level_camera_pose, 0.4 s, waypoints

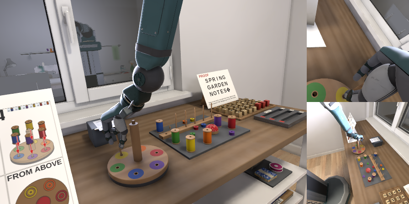R -135 247 493, -6 99 9, -86 -10 50, 13, tips 16 27 124, 15 66 126, 6 43 72. Base. Camera 323, -2 26 97, 100 9 0
R466562373494599509414490550013t500500500i500500500m500500500 B500500500

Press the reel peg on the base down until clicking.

R467566374494599508414491551013i500499500m500500502
